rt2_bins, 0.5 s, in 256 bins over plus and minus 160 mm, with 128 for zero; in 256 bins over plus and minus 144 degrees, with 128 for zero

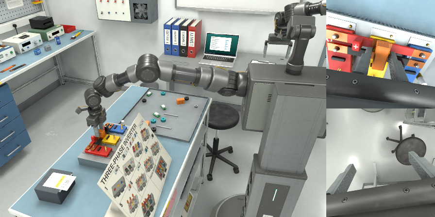R 457 -3 348, 0 0 -100, 0 100 0, 110. L -91 878 100, 0 0 -100, 100 -8 0, 35. Base. Camera -1039 315 928, 81 19 -55, 21 -98 -3

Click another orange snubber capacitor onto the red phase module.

0 128 128 128 128 128 128 0 145 112 161 128 128 122 167 128 128 128
